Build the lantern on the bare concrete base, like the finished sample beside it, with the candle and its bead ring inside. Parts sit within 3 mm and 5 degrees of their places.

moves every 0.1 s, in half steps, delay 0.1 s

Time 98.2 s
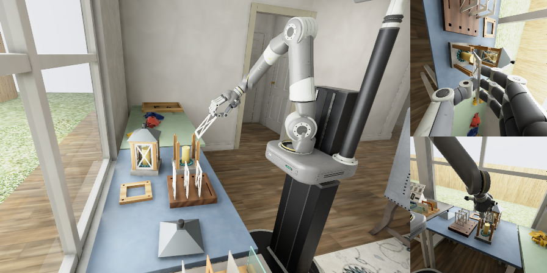C522 R519578542431571486432429481000t500488675i530511678m500510678r470511678e595471474

hold
R505500498
hold
hold
hold
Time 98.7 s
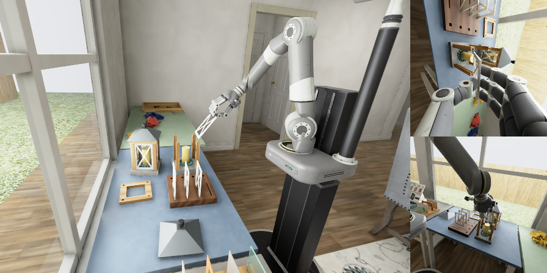C522 R520578542431571486432429481000t500488675i530511678m500510678r470511678e596471474

hold
hold
hold
hold
hold
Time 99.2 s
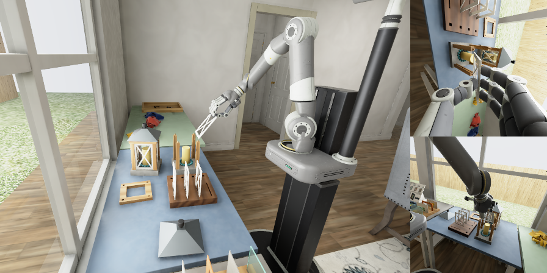C522 R520578542431571486432429481000t500488675i530511678m500510678r470511678e597471474

hold
hold
hold
hold
hold
R499504493502500496500
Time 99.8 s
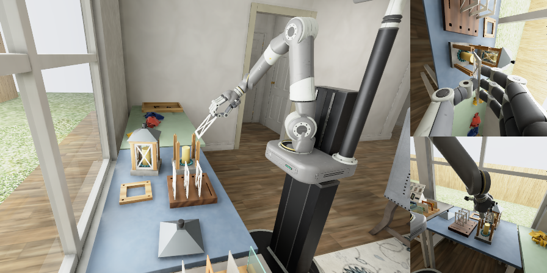C522 R520578542431571486432429481000t500488675i530511678m500510678r470511678e596471474

R494508489503502495500
R493508490502502496500
R496506494
R498508495501500498500
R498508495
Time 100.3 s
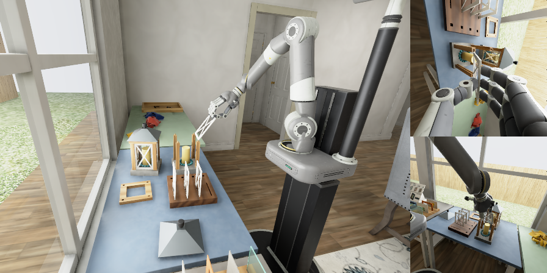C522 R518580541433573488430432481000t500488675i530511678m500510678r470511678e597471473

R501504494
hold
R501502503496498500500
R496502509493494497500
R478492505499496484500
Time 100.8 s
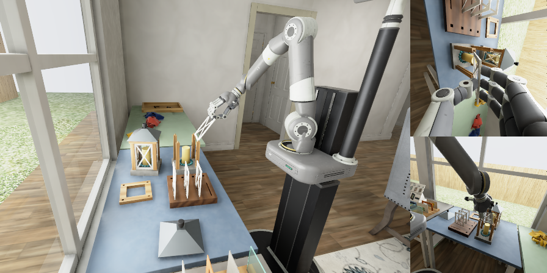C522 R518581540433573486429432481000t500488675i530511678m500510678r470511678e594471474

R465478495504498471500e473504483
R458472487509500467500
R451476482510500465500
R447480477510500463500
R447486480511500466500
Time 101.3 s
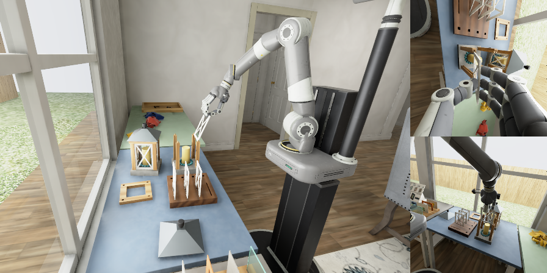C522 R508577540454588488415453477000t500488675i530511678m500510678r470510678e588472470

R450494484511502467500
R454500485508502468500
R462506491505500474500
R477512498503500484500
R493510506501500494500
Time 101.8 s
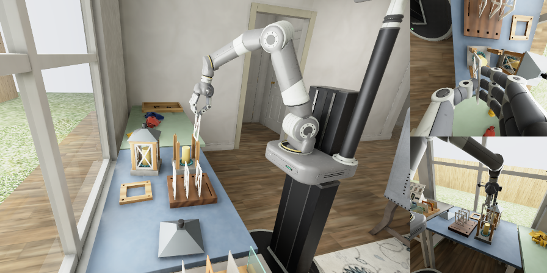C522 R494575535484599496405483475000t500488675i530511678m500510678r470511678e569479465

hold
hold
hold
R502498492502500501500
hold
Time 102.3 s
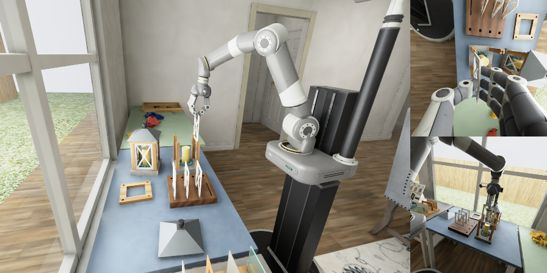C522 R493577537487599496404486475000t500488675i530511678m500510678r470511678e565481466

R502510492
R503530493501500498500
R503552497502500496500
R503566499e461522498
R505574504
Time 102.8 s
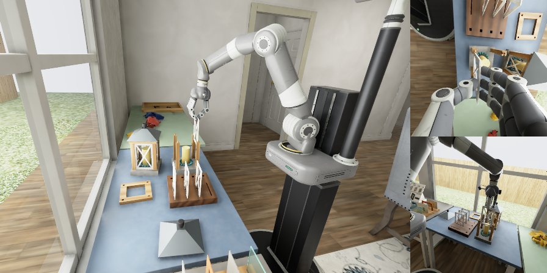C522 R493583535488599497404488475000t500488675i530511678m500510678r470511678e563482465

R506576505
R504578502
R502578496
R503572497
R503562497
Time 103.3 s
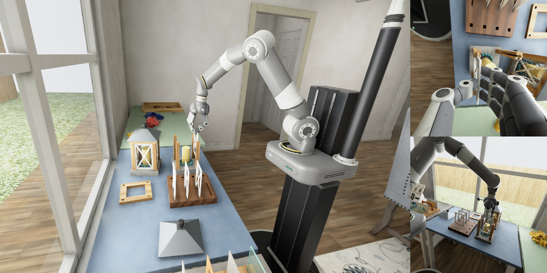C522 R493604535489599497404488475000t500488675i530511678m500510678r470510678e554488467

R503548499
R504532502e479518497
R503518499
hold
hold
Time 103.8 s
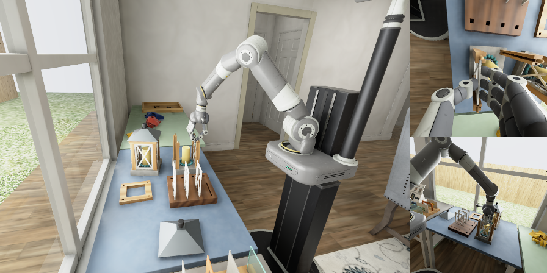C522 R493616536488599498404488475000t500488675i530511678m500510678r470510678e549492469

hold
R503502499
Rt500501500i500499500m500500499r500500501
R503500499t500499500i500499500m500499500r500499500
R503488499t500499500i500501500m500501500r500501500
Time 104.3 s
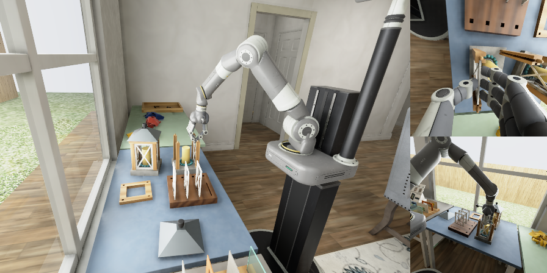C522 R493616535488599498404488475000t500488676i530511678m500511678r470511679e549492469

R503468499t500498500i500503500m500502500r500502499
R503444493505500504500t500497500i500504500m500504500r500504500
R506426483509502509500t500492500i500508500m500508500r500508500
R509434458512502512500t500490500i500509500m500510500r500509500
R510464425512502512500
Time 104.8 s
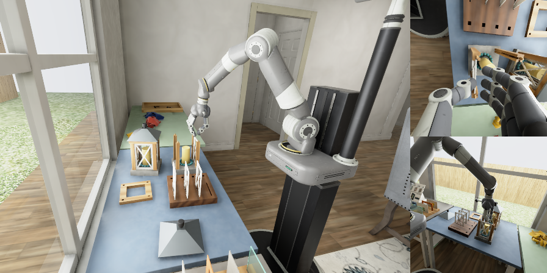C522 R494602533483599502404484475011t500482676i530517678m500517678r470517678e557486465

R512494402508502510500m500504500
R512512398504500506500r500502500e548478454
R512520398500500504500e534488460
R510522397497500503500e528492469
R509522399493500501500
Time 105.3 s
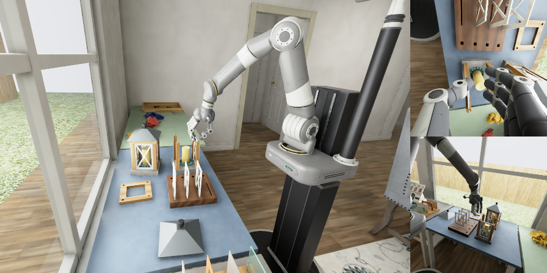C522 R496603506476597507406478475023t500476676i530522679m500522678r470522678e575476453

R511522399492500498500
R511522399492500494500
R509522399491500491500
R510522403490500489500
R511524410492500488500e480516458
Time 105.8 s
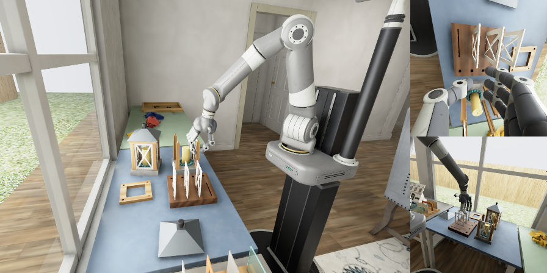C522 R498609478480598500405481477023t500476676i530522679m500522678r470522678e580475447

R509524427495500491500e480516458
R506522448495500496500
R504516471
R504508491498500499500
hold
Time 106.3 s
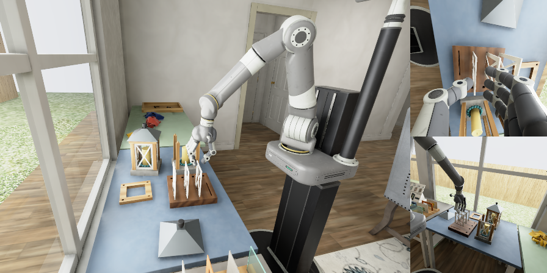C522 R499614463486599497404486478023t500476676i530522679m500522678r470522678e578478439

hold
R502500501
hold
hold
R500500500
hold
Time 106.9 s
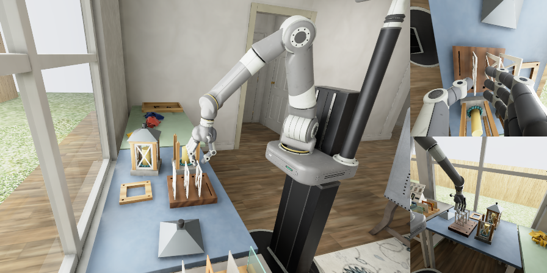C522 R500614463486599497404486478023t500476676i530522679m500522678r470522678e578478439

hold
hold
R505518503
R509534504501500503500
R507538503
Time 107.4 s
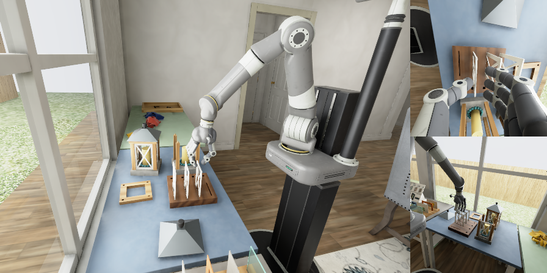C522 R500617463486599497404486478023t500476676i530522679m500522678r470522678e576478439

R506530501
R504518502
R502506501
hold
hold
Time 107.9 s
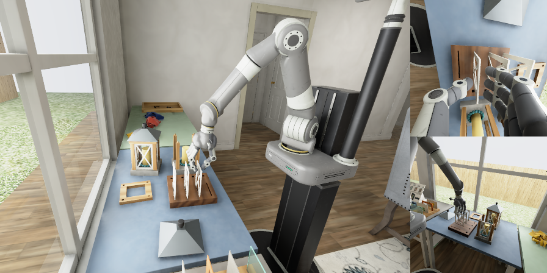C522 R500622464485599497404485478023t500476676i530522679m500522678r470522678e572480439

hold
Rt500510500i500490499m500491500r500491500
Rt500514499i500491500
Ri500491500m500491500r500491500
Ri500494500m500494500r500494500
hold
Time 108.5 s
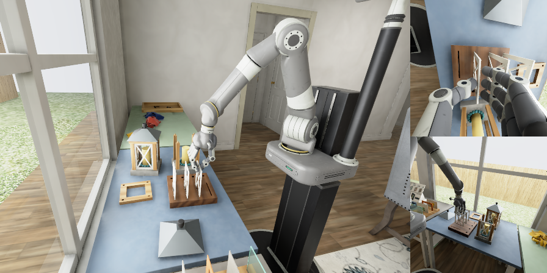C522 R500622464485599497404485478005t500486675i530514679m500514679r470514678e572480439

Rt500503499i500497499m500497499r500497499
Rt500504499i500496499m500496499r500495499
R503502499t500506498i500495498m500495498r500494498
Rt500507498i500494498m500494498r500493498
Rt500509497i500494497m500494497r500493497
Rt500510496m500493497
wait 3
R502484501
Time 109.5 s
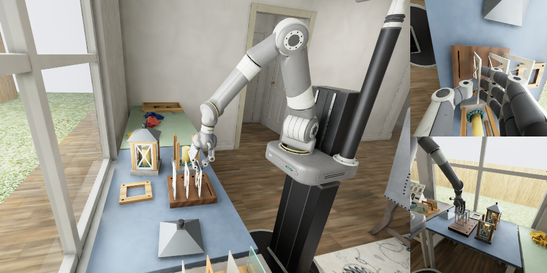C522 R500622464485599497404485478000t500488676i530511678m500511678r470510678e572480439

R502466501
R503458499
R503456499502504501500
R501442498505514503500e543484502
R503426497510524502500e558480513
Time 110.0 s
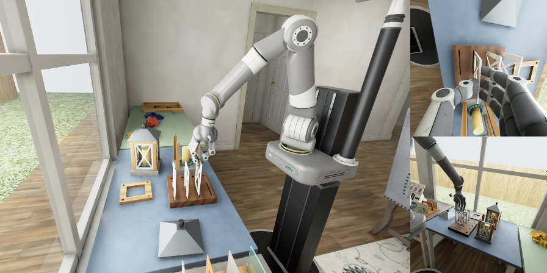C522 R500612464484599498403484480000t500488676i530511678m500511678r470510678e579477440

R503420499512530503500e557480524
R502422501514534504500e550484530
R498426504515534505500e541488526
R498428510515534507500e529492518
R496434518514536509500e517496510
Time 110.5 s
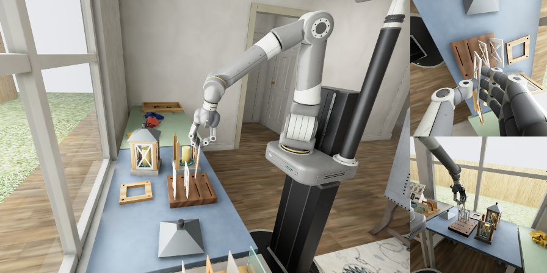C522 R500591465482597514402481507000t500488676i530511678m500511678r470510678e596471450

R493442525514536509500
R491450533516534509500
R490456540515534511500
R490464546514534513500
R488474550514534513500
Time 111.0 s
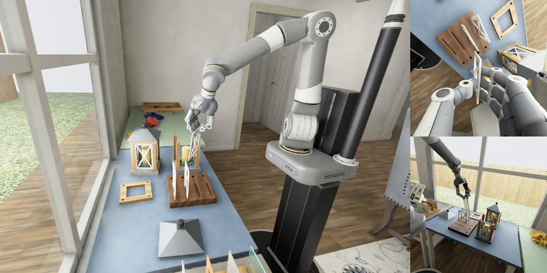C522 R496576474481593532412469536000t500488676i530511678m500511678r470510678e600470455

R485482552514534513500
R486486553514534513500
R485488557513532515500
R484492559512532517500
R484492559511532518500
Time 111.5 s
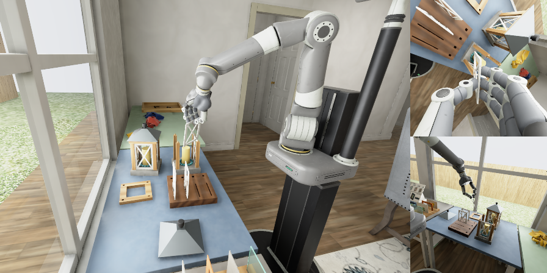C522 R491572490483585549432454557000t500488676i530511678m500511678r470510678e594473438

R481492560511530518500
R480492563511530518500
R479494565512530521500
R479502570512528521500
R479510570510526520500
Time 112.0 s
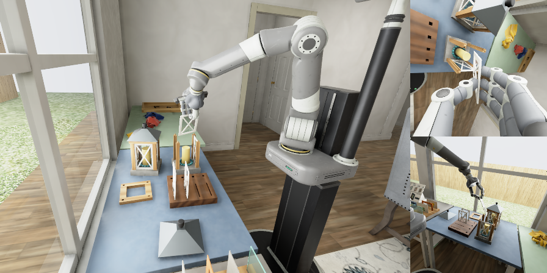C522 R484570508485577562461437568000t500488676i530511678m500511678r470510678e581481425

R482520558508522517500
R487528542507516514500
R494528523505510509500
R500524509502504505500
R504518502501500503500
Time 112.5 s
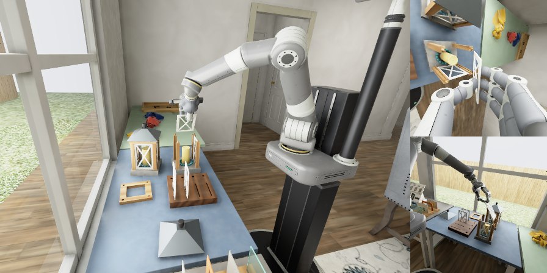C522 R480576520487571569481430569000t500488676i530511678m500511678r470510678e566490420

R504512500
R503506499
hold
hold
hold
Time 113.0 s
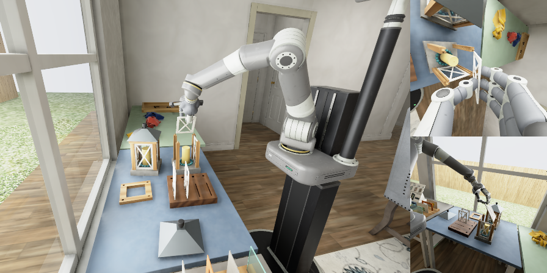C522 R480578520487571569481430568000t500488676i530511678m500511678r470510678e565492419

hold
R503500499496502498500
R502500501495502497500
R500504504
R501510507498500499500
R502512505
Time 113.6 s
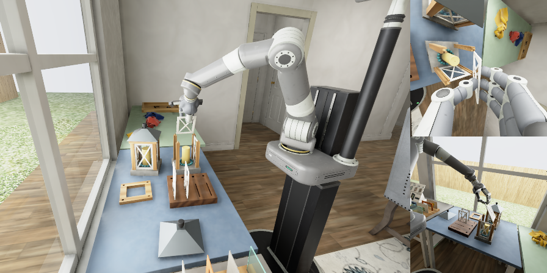C522 R480579521488573568481432570000t500488676i530511678m500511678r470510678e564491421

R502510505
R500508504
R501506503
R501504503
hold
